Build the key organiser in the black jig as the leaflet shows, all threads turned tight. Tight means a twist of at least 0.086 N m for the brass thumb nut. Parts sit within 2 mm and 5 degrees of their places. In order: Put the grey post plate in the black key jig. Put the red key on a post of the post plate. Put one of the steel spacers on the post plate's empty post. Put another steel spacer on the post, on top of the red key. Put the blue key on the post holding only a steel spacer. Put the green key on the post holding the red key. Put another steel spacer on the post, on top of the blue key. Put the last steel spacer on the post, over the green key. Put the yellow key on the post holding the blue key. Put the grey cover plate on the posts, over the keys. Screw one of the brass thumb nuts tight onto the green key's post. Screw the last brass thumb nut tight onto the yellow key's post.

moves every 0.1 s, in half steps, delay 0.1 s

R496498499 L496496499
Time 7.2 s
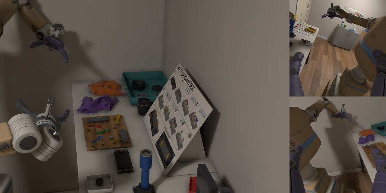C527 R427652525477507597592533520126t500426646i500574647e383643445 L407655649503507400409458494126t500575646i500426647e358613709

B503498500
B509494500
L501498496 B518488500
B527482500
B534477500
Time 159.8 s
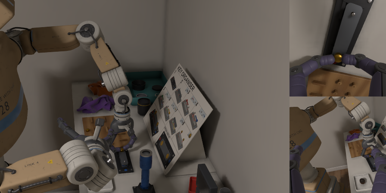C527 R463652497477507597592533520126t500426646i500574647e419644418 L485724574500600500413500450011t500514629i500487630e453622608

L497498503500490500500t500498499i500503499
L497498503500468500500t500501500i500499500
L497498503500440500500t500503500i500497500
L498498501501414498500t500504500i500496500
L498498501501400498500
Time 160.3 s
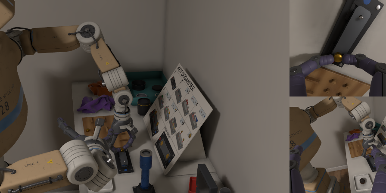C527 R463652497477507597592533520126t500426646i500574647e419644418 L485724574500600500434500424015t500517629i500485630e453624609

L498498501500394500500i500497500
L496498501498394499500
L496498501501390498500
L497498503501390498500t500500501
L498498501500390500500
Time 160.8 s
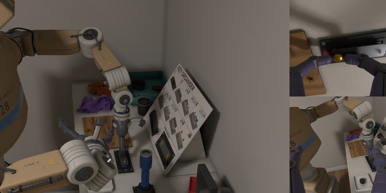C527 R463652497477507597592533520126t500426646i500574647e419643418 L485724574500600500528500404021t500519629i500482630e454631612

L498498501500390500500e499514496
L496498501500392500500e500502494
L496496501501392498500
L498496501501390498500e500500494
L497498503500390500500e500496492
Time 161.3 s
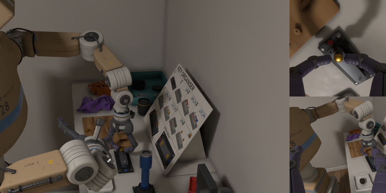C527 R463652497477507597592533520126t500426646i500574647e419644418 L485724574500600500597500475021t500519630i500482630e454632612

L498498501500392500500
L498498501500392500500e498502493
L497498503500392500500
L498496501500390500500e500504494
L497498503500392500500e500498494
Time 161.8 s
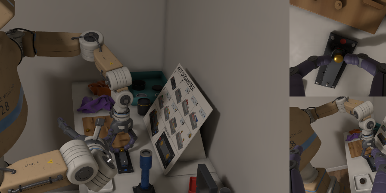C527 R463652497477507597592533520126t500426646i500574647e419644418 L485724574500600500571500570021t500519630i500482630e454633612

L498498501501394498500e497500495
L497498503501390498500e501504496
L497496503500390500500e499504496
L499496504498390499500e501500498
L498498501498392499500e501498496
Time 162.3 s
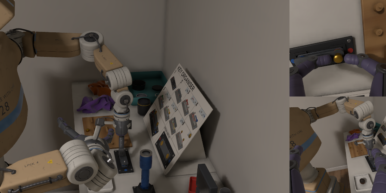C527 R463652497477507597592533520126t500426646i500574647e419644418 L485724574500600500478500598021t500519630i500482630e454632612

L498498501500390500500e500500492
L498498501500392500500e500504494
L497498503500390500500e501506496
L499496504501392498500
L497498503501408498500
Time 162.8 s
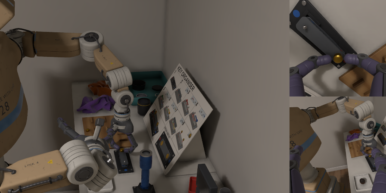C527 R463652497477507597592533520126t500426646i500574647e419644418 L485724574500600500405500531021t500519630i500482630e454633612

L497498503500428500500
L497498503500458500500
hold
hold
hold
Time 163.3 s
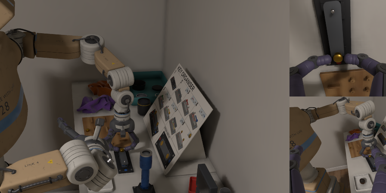C527 R463652497477507597592533520126t500426646i500574647e419644418 L485724574500600500401500487021t500519630i500482630e454636613

L498496501498502499500t500495500i500505500
L498496499498504499500e499492496
L498498501500506500500t500495500i500505500
L498498501500510500500t500502500i500502500
L498498501500534500500t500497497i500508496
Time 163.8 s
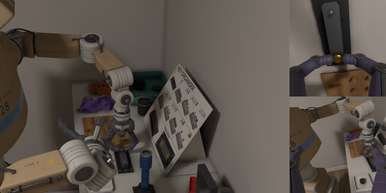C527 R463652497477507597592533520126t500426646i500574647e419644418 L485724574500600500400500492013t500515631i500485631e454634613

L497498503500562500500t500491494i500515491
L496498501500586500500t500487492i500519487
L496498501500602500500
L496496501500608500500t500487493i500520488e499478487
L497496503500610500500
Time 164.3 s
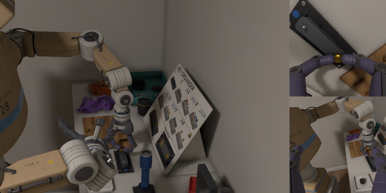C527 R463652497477507597592533520126t500426646i500574647e419644418 L485724574500600500426500567010t500514629i500487630e454630612

L497498503499614502500
L498498501499612502500t500487492i500520487e497480481
L498498501500610500500
L495498503500610500500e499492489
L495498503500610500500e500502494
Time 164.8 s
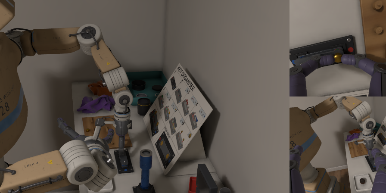C527 R463652497477507597592533520126t500426646i500574647e419644418 L485724574499600500521500598010t500514630i500487630e453625609

L497498503500612500500e501504496
L495498503500612500500e502506501
L495498503500610500500
L495498503500612500500e501502498
L495498503500610500500e501508498
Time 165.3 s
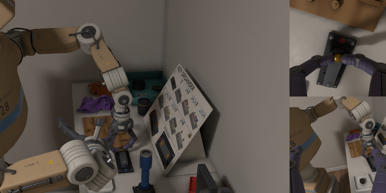C527 R463652497477507597592533520126t500426646i500574647e419644418 L485724574500600500595500531010t500514630i500487630e453625609

L495498503499602502500
L495498503499592502500e501502496
L495498503500578500500
L495498503500570500500e502508501
L495498503500566500500
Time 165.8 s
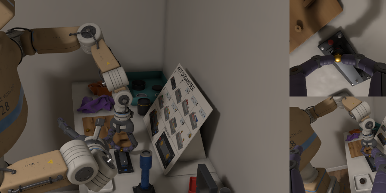C527 R463652497477507597592533520126t500426646i500574647e419644418 L485724574500600500587500451010t500514630i500487630e454625609

L497498503500562500500
L496498501500548500500e501506496
L496498501500530500500
L497498503500524500500
L497498503500522500500i500521485
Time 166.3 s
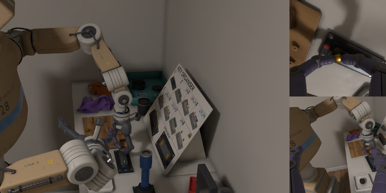C527 R463652497477507597592533520126t500426646i500574647e419644418 L485724574500600500561500421010t500514630i500487630e454625609

L496498501500522500500
L496498501500522500500
L497498503500522500500e502510501
L498498501500522500500
L498498501500522500500
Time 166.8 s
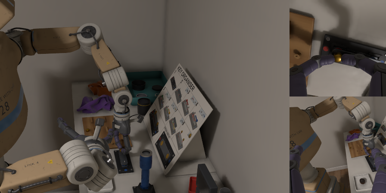C527 R463652497477507597592533520126t500426646i500574647e419644418 L485724574500600500544500410010t500514630i500487630e454625610

L495498503500522500500
L495498503500522500500
L498498501500522500500
L498498501500522500500
L497498503500494500500
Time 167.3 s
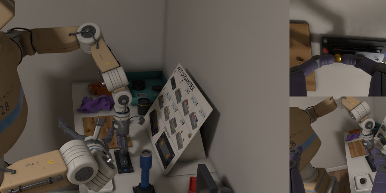C527 R463652497477507597592533520126t500426646i500574647e419644418 L485724574500600500525500403010t500514630i500487630e453624609

hold
hold
hold
hold
L498498501500510500500
L498498501500522500500e502508499
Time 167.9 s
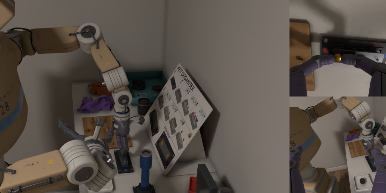C527 R463652497477507597592533520126t500426646i500574647e419644418 L485724574500600500530500405010t500514630i500487630e453624609

L497498503500528500500
L497498503500528500500
L496498501500522500500
L498498501500516500500
hold
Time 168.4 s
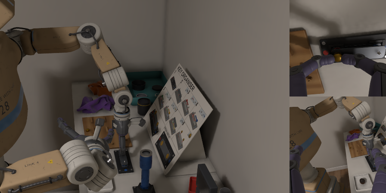C527 R463652497477507597592533520126t500426646i500574647e419644418 L485724574500600500509500400010t500514630i500487630e453624609

L498498501498504499500
Lt500488493
hold
hold
hold
L498498501500516500500e501508496
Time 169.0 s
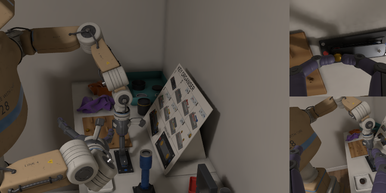C527 R463652497477507597592533520126t500426646i500574647e419643418 L485724574500600500506500400010t500514630i500487630e453624609

L498498501500532500500
L497498503500538500500e501506498
L497498503501536498500
L497498503500528500500
L498498501502520501500
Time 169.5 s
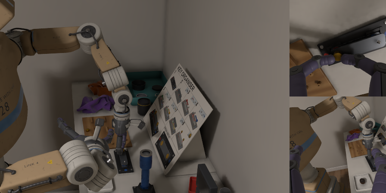C527 R463652497477507597592533520126t500426646i500574647e419644418 L485724574500600500478500402009t500513629i500488630e453624610

L498498501500512500500
hold
hold
hold
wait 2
L498500501
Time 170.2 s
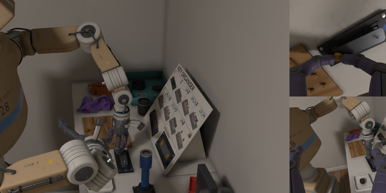C527 R463652497477507597592533520126t500426646i500574647e419644418 L485724574500600500472500404009t500513629i500488630e453624609

hold
hold
L498498501500500500500
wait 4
L498498501500500500500
hold
hold
Lt500492496i500516490
Lt500498499i500505498
L498498501501502498500t500501500i500499500
Lt500504500i500497500
L499500502500502500500t500506500i500494500
L499500502t500507500i500492500
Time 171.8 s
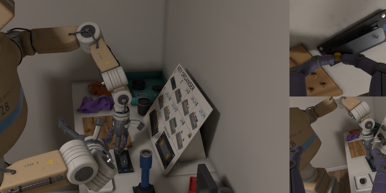C527 R463652497477507597592533520126t500426646i500574647e419644418 L485724574500600500472500404014t500516629i500486630e453624609

hold
Li500497500
Lt500500501
hold
L497494503e501506498
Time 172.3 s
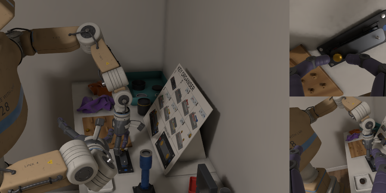C527 R463652497477507597592533520126t500426646i500574647e419644418 L485724574500600500471500404025t500521630i500479630e453624609

L495486503500496500500e500506500
L492478506502490499500e500500506
L486468513508472494500
L475466522511450491500
L465476530512428487500
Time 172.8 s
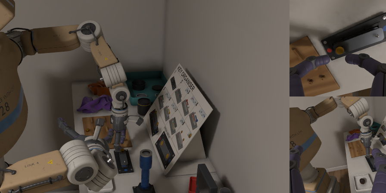C527 R463652497477507597592533520126t500426646i500574647e419644418 L483718576503600505493506400025t500521630i500479630e453622612

L459488536511414482500e499494512
L456496540510404478500e498492506
L455498542509404475500e497486495
L455498542507402473500e498486493
L456498540504404472500e497486482
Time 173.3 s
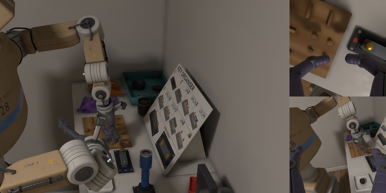C527 R463652497477507597592533520126t500426646i500574647e419644418 L472717587513597521572505431025t500521630i500479630e452618614

L456498540503404468500e496482478
L455498542501404465500e496486476
L455498542495408465500e498494491
L455498542489408466500e497488503
L455500544484406467500e498494514
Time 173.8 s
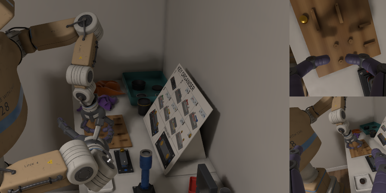C527 R463652497477507597592533520126t500426646i500574647e419644418 L460717598519593532596476511025t500521630i500479630e451614612

L457498542484408469500e500500523
L457498542482408468500
L458498540482408468500
L458504538483414471500
L464508534486424475500
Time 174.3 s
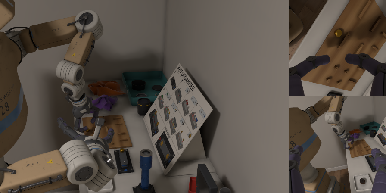C527 R463652497477507597592533520126t500426646i500574647e419644418 L449717609519592533546462580025t500521630i500479630e451615619

L473510524488446482500
L483508516493466488500
L491504510497484495500
hold
hold
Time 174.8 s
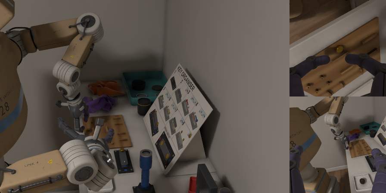C527 R463652497477507597592533520126t500426646i500574647e419644418 L445719612518593533517464592025t500521630i500479630e452618621

L498500501
L498504506490500506500
L501508511478500511500
L506514516469500516500
L507520519463500521500e443534656
L506520516466500518500e437550630
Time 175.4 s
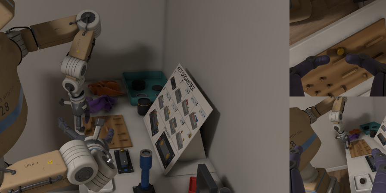C527 R463652497477507597592533520126t500426646i500574647e419644418 L446722614508598517520482596025t500521630i500479630e444621647

L505520514473502513500e446548593
L502518507486502506500
L500514500
L498512499498500499500
L498508499
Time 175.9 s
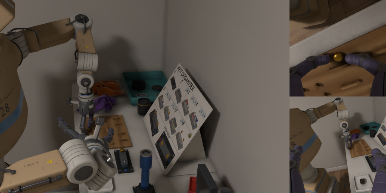C527 R463652497477507597592533520126t500426646i500574647e419645418 L447728616500600501521499598025t500521630i500479630e437629660

L498502501500500500500
hold
hold
Lt500495500i500505500
L500500500
Li500505500
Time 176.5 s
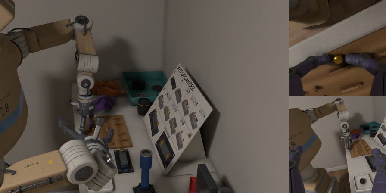C527 R463652497477507597592533520126t500426646i500574647e419645418 L447729616500600500521500598020t500518630i500481630e437630659

Lt500497500i500505500
Li500504500
L498500499t500501500i500500501
Lt500501499i500502499
Lt500500499i500503498
Lt500498499i500504499
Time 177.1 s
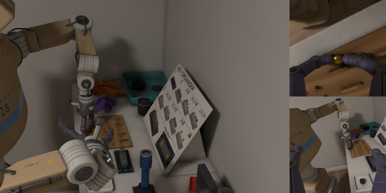C527 R463652497477507597592533520126t500426646i500574647e419645418 L448729616500600500521500598014t500516629i500486630e437630659

hold
hold
L498490501t500498500
L501478498500498500500
L508462486500488500500t500497499
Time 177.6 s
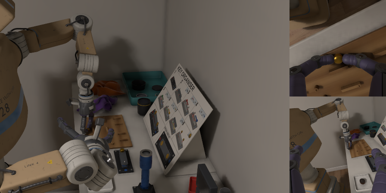C527 R463652497477507597592533520126t500426646i500574647e419645418 L448727616500600500520500598012t500516630i500487630e437628659

L519452470500474500500
L536456444500454500500
L550468423500438500500
L560482409500428500500
L563492405500422500500e546500401
